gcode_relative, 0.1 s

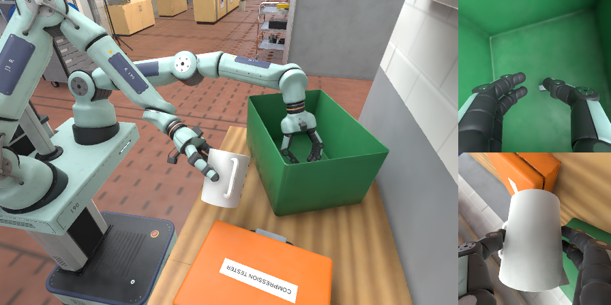R 638 -101 171, 79 -52 -31, 21 72 -66, 98, tips 0 -63 177, 15 57 178, -15 59 178. L 887 119 68, 28 -30 -91, -94 -27 -20, 31, tips 0 27 177, 15 -26 178, -15 -26 178. Camera 739 -551 627, -14 76 -63, 99 17 -1

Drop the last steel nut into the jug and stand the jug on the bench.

T1 G91 G1 X0.0 Y0.0 Z0.0 A0.0 B0.0 C0.0 S83.6
T2 G91 G1 X-1.5 Y-0.3 Z-1.6 A0.2 B0.0 C-0.8 S30.6
